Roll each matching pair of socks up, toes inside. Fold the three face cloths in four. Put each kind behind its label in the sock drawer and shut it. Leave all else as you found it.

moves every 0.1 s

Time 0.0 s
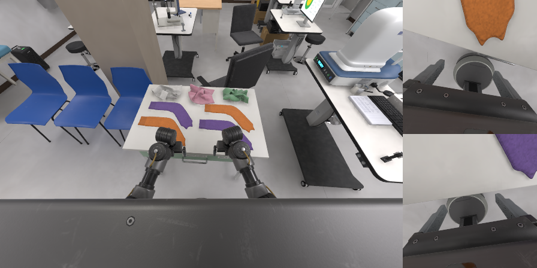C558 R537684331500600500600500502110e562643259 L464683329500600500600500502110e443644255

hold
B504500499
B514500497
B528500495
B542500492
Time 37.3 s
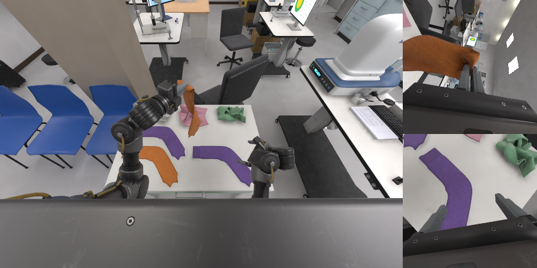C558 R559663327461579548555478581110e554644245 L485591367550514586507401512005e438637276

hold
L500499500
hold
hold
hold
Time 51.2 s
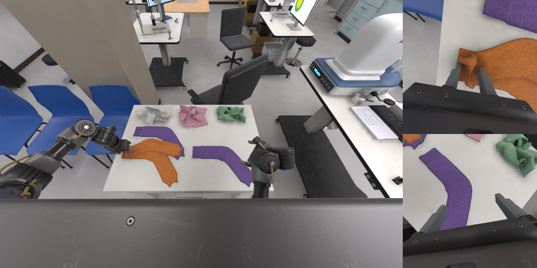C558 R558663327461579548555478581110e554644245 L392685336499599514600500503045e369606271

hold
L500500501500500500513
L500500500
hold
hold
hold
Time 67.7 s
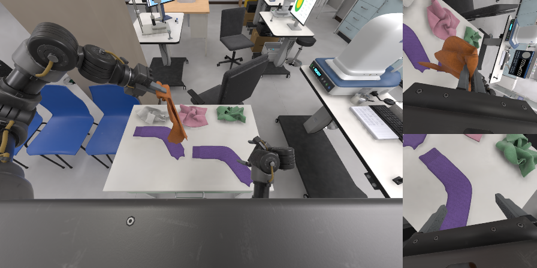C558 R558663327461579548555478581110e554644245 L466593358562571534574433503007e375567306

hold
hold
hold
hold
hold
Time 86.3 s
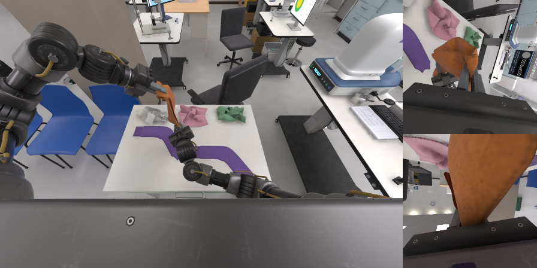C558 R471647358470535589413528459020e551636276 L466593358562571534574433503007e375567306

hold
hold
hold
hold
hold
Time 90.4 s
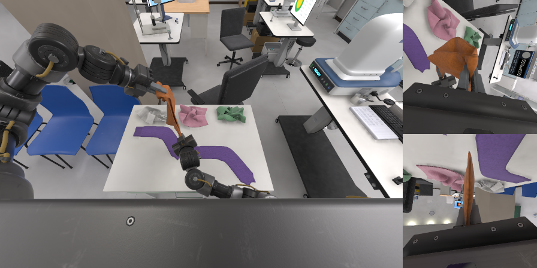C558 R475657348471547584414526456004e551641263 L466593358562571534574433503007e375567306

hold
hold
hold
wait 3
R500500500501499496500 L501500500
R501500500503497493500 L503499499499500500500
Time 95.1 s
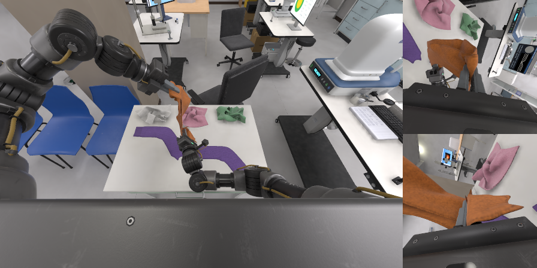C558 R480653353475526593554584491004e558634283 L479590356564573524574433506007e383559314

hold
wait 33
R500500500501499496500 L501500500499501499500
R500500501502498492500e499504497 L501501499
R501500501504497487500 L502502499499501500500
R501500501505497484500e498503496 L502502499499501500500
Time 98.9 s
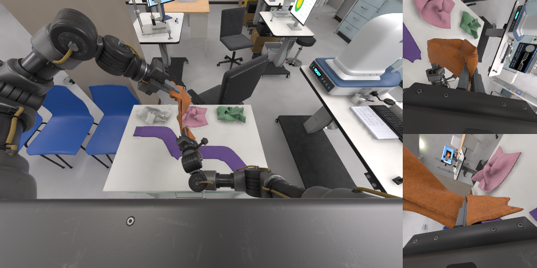C558 R480652353476525594564577496004e558635282 L480590355564573522574433506007e384559315

R502499501506496482500e498501496 L503502499
R502500501506496482500e498502494 L503503498498501499500
R502500502506496482500 L503503498
R501500502506496482500e498502497 L503503499499501500500
R501500502506496481500 L503503499499501500500
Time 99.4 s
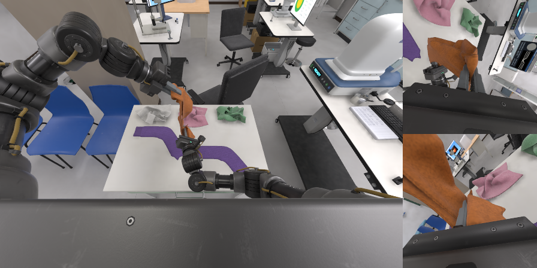C558 R481652354477523595584553508004e557635281 L481592355565574519574433506007e385560315

R502500501506497481500e498501497 L503503499
R502499502506497481500 L502503499498501499500
R501500501506496482500e500501498 L502503499
R501500502506496482500e501502497 L502503499499502500500
R502500501506496482500 L503503498499502500500
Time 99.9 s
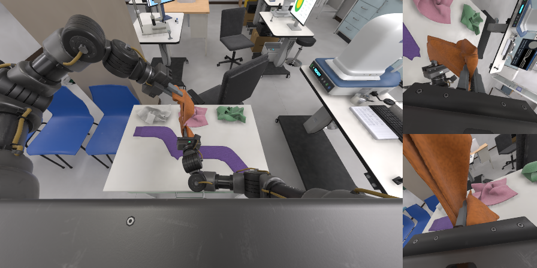C558 R481652355478520596596524517004e557636280 L482594355565574516574433506007e386561316

R502499502506496481500 L503502498
R502500502506496481500 L503503498498501499500
R501500502506496481500e501499501 L503503499
R501500501506497482500 L502503499498501499500
R501500501506497482500e501501499 L502503499499501500500
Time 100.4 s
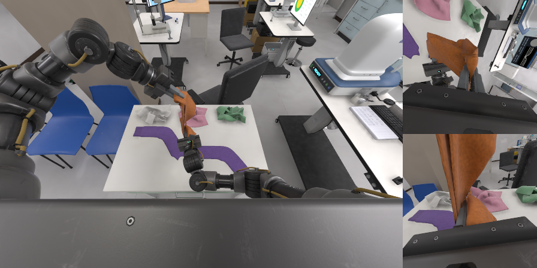C558 R482652356478517596597491524004e558635281 L483596354566574513574433506007e387562316

R501500501506496482500 L503503499499501500500
R502500502505496481500 L503502499499501500500
R502499502505496482500 L503502499499501499500
R501500501505497485500 L502502499499501499500
R500500501504498489500e501500499 L502502499
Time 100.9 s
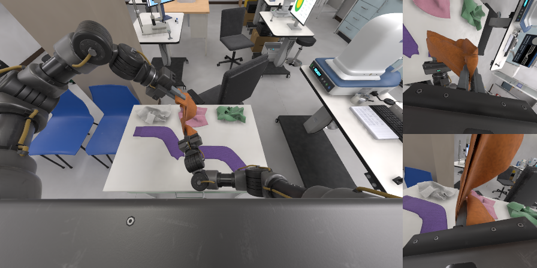C558 R483652356476514596588462528004e559634283 L485597354566574511574433506007e388563317

R500500500502499493500 L501500499
hold
hold
hold
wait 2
R500500500500500500510
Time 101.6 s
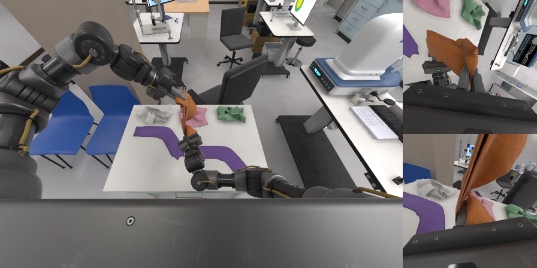C558 R483652357476514596587458528004e559635282 L485597353566574511574433506007e388563317

R500500500500500500508
hold
hold
hold
R500500500
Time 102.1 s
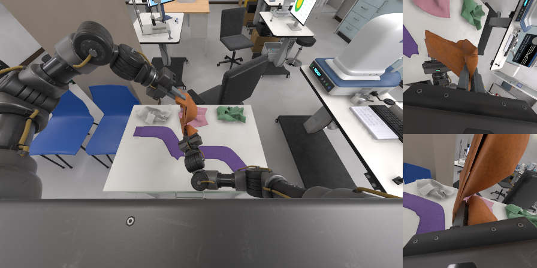C558 R483652357476514596587458528012e559635282 L485597353566574511574433506007e388563317

hold
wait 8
L500499500
L500497499499501500500
L500496499
L501494498500501500500
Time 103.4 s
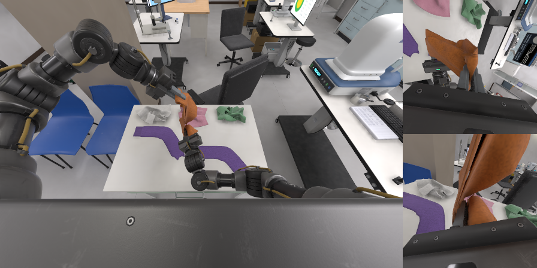C558 R483652357476514596587458528012e559635282 L485597353566574510574433506007e388562317

L501493498
L501491497500501500500
L500490496
L500488496
L501487496500501499500
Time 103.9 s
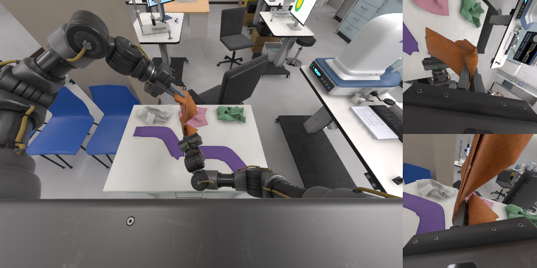C558 R483652357476514596587459528011e559635282 L485592352566575509574433505007e388560318

L501485495
L501487495
L500490496e498491500
L501494498
hold
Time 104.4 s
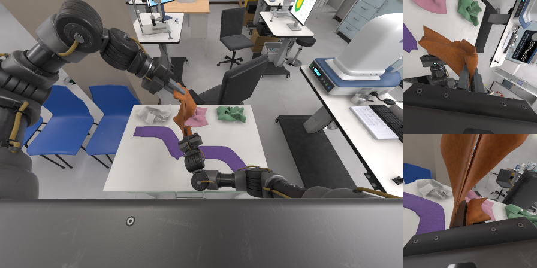C558 R483652357476514596587458528012e559635283 L485587350567574509574433504007e388556318

R500500500
hold
hold
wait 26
R500500500500500500494
R500500500500500500494
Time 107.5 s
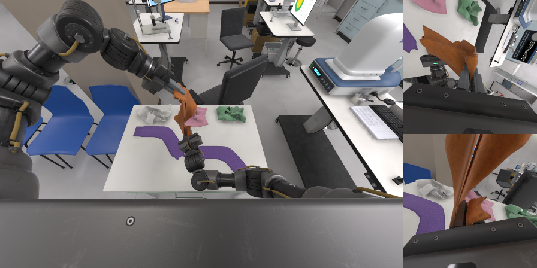C558 R483652357476514596587458528012e559635282 L485588350567574509574433504007e388556318

R500500500500500500494
hold
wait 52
R500500500501500498500 L500499500500501500500
R500500500502499495500 L500500499
R501500500503499490500 L501501499
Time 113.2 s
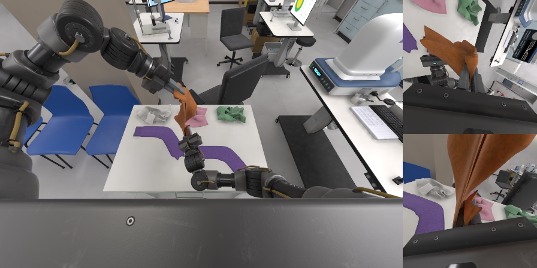C558 R483652357476514596585456528004e559635283 L485588350567574508574433504007e388556318

R501500501504499485500e499501497 L501502500499500500500
R501500501504498482500 L501502500
R501500500504498481500e498502496 L501503500
R501499501505498481500e498502495 L501503499
R500499500505498481500 L501503499
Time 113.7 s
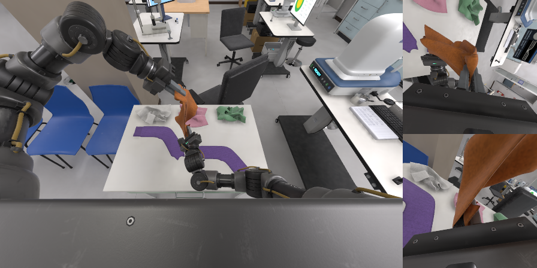C558 R483652357477514596570434526004e559635281 L486589350566575507574433504007e389557318

R501499501505498481500 L501502499499501500500
R501500500505498481500e498500501 L501502500
R501500501505498480500e498502496 L502502500
R501499501505498480500 L502503500500500501500
R501499501505498481500e498501497 L501503499
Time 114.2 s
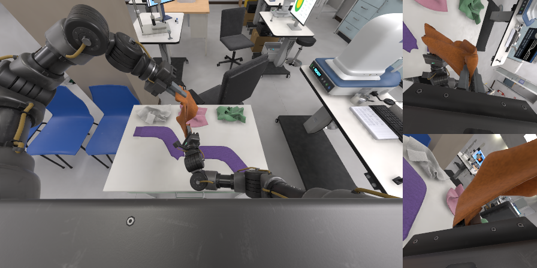C558 R483651357478513597540411521004e558635281 L486591350566575506575434504007e390557319

R501499501505498481500e498502496 L501502500
R501500500505498481500 L501503500499501500500
R501499500505499481500 L502502500
R501500501505499481500e499500501 L502503499
R501500501505498481500e499501497 L501503499
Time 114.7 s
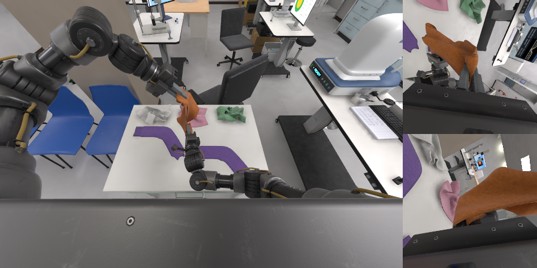C558 R484651358479511597509401513004e557636280 L487592350565576505576435504007e391558319

R501500500505498481500 L501503499
R501499500505498481500 L501502500
R500499501505498481500 L501503500499501500500
R500499501505498481500e501500501 L501503500
R500499501505498481500e500502497 L501503500
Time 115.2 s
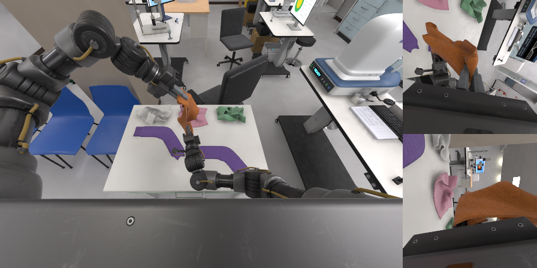C558 R484651358479509597476403504004e558635281 L488594350565576504576435504007e391559320

R501499500505498481500 L501503499500500501500
R501499500505498481500 L501502499
R501499500505498481500e501500501 L502502499
R501500501505498481500e500502496 L502503500499500500500
R500500501505498481500 L501503500
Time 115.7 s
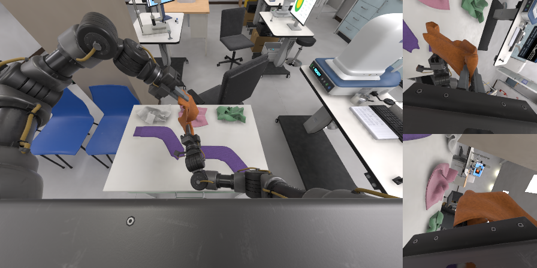C558 R484650358478507597446416494004e558636280 L488596350564577504576436504007e392559320

R500500501505498482500 L501502500499501500500
R501499500504499486500 L501502499
R501500500502499491500
R500500500501500495500
R500500500
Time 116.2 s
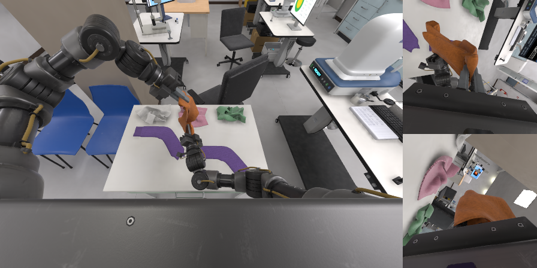C558 R485650359478507597430429489004e559635281 L488597349564577502577436504007e392560320

hold
hold
hold
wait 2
R500500500500499497500
R500500500501498494500 L500500501
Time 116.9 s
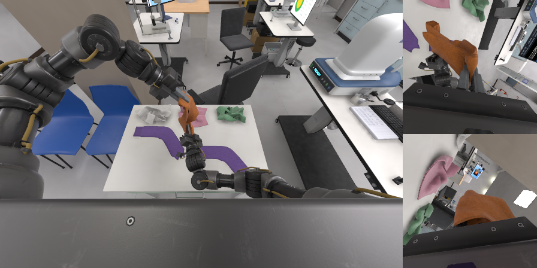C558 R485650359478507597429430489004e559635281 L488597349564577503577436504007e392560320

R500500500502497490500 L500500502499500501500
R499500500502497487500 L501501502e501490502
R499500500502496485500 L501501502499501502500e501488501
R499501500503496485500 L500501503e502490503
R500501500503496485500 L500501503499501501500e504496503
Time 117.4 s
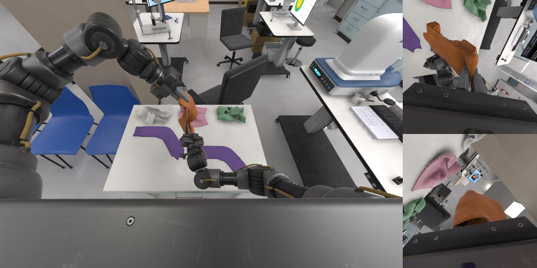C558 R484650359474508596417447482004e562634284 L489597351562578501578438504007e393556321

R500500500503496484500 L501502504e504498503
R499501499502496484500 L502503504499500501500e505498503
R499501499502496485500 L502504505499500501500
R499501500502496485500 L502503505499501501500
R500500500502496485500 L502504505499501501500
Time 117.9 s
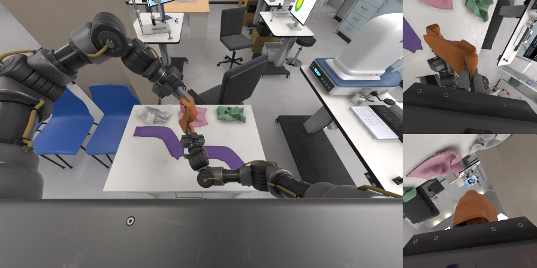C558 R484650359470512595408471474004e565632288 L489599353561579499579439504007e396555322

R500501500503496485500 L502505505499501502500
R500501500503496485500 L502505505
R499501500503496485500 L503505506499500501500
R499500499502496485500 L503505506499500501500
R499501499502496485500 L503506506499501502500
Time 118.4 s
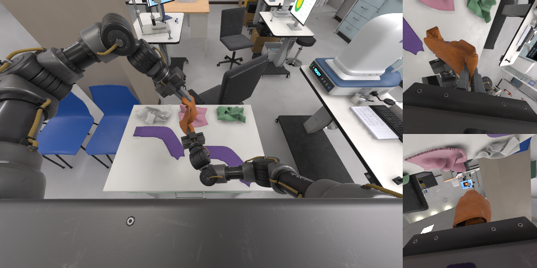C558 R484651358467515593406494468004e567630292 L490602355559581497581441504007e399555324

R500500500503496485500 L503506506498500503500
R500501500503495485500 L505508506497500505500
R499501500503495485500 L507510507497499507500e521487510
R498501499503494485500 L510513508497499509500e527482510
R497500499503494486500 L512514509497499509500
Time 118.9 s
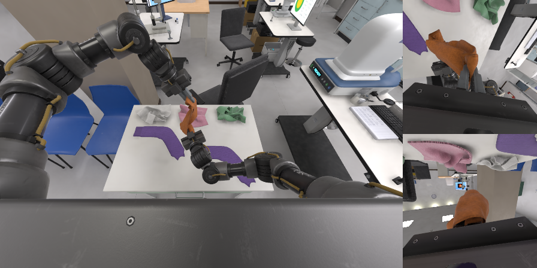C558 R483651358464519591411522460004e570627295 L493607359551586493586450507007e409551328

R497500499503494486500 L515517510497499509500
R496500500502494486500e501488516 L517518511497499509500
R495501499502494486500e500483522 L519520511497499509500e547489508
R496501500503494486500e498481523 L519520511497499509500e549488506
R497501499503495488500e498484518 L515517509497499508500
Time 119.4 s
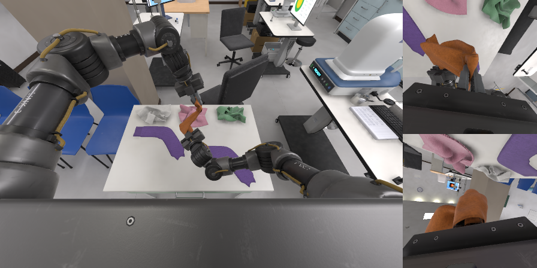C558 R481652358460524588424544453004e570621303 L502616364537592488593464511007e430547332

R498500499502497491500 L512512506498500506500
L506506503
R498499499500499498500
hold
R499500500
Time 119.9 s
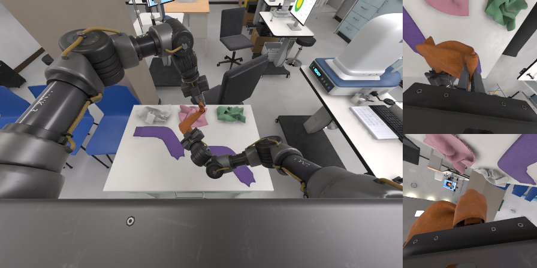C558 R481651358459526588429551452004e570618306 L505620366533594486594469511007e439546333

hold
hold
hold
hold
hold
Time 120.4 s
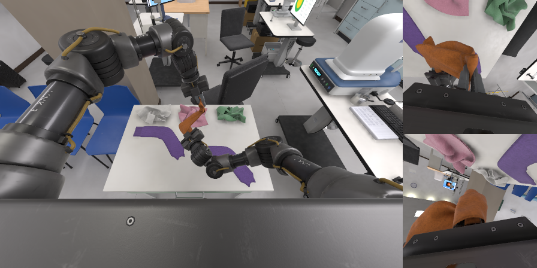C558 R481652358459526587429551452004e570618306 L505620366533594487594469511007e438546333

hold
hold
hold
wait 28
R499500500500500499500e498496504 L503504500499499501500
R498500499501499497500e497494506 L505510500498498503500
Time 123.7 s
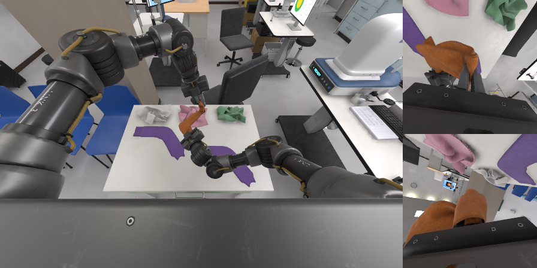C558 R481652358459526587429551452004e570618307 L505620366533594487594469511007e439546333

R496500499501498495500e496492508 L508517500497498505500
R496501498502497493500e495490510 L509521500496497506500
R496500498502497493500e494488511 L510524499495497507500
R496500498502497493500e495488511 L507524498495497507500
R495500498502497493500e494488510 L505524497495497507500
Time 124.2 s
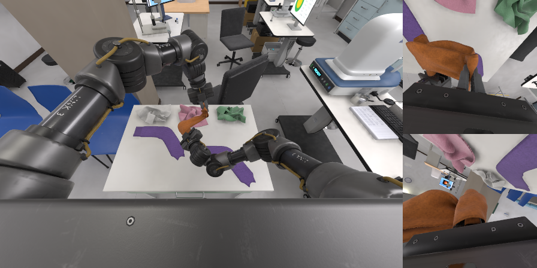C558 R479652357458528586437560450004e567613311 L509630366524595480596480518007e456551331

R494500497502496493500e494489510 L503523497496497507500e539510490
R494500498501497493500e494489508 L502522497496497507500e537511489
R495500498501497494500e494491507 L501522497497496506500e531513489
R495500498501498495500e493492506 L499522496497496505500e521515491
R495500497501498496500e493494505 L497522494497496505500e513514493
